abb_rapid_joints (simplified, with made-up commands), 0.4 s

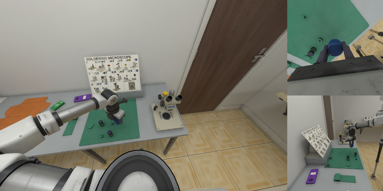R joints -82 101 100 130 88 75 -10, 590 115 115, 0 0 -100, -61 -79 -1, 43. Torso joints 635. Base. Camera 250 -10 678, 69 -9 -71, -13 -99 0
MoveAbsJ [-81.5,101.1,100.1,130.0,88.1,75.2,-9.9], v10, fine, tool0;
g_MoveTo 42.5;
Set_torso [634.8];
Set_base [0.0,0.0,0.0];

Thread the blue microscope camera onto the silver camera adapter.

MoveAbsJ [-68.7,107.3,91.4,129.5,77.3,78.4,-49.2], v300, fine, tool0;
g_MoveTo 32.6;
Set_base [0.0,-0.1,0.0];
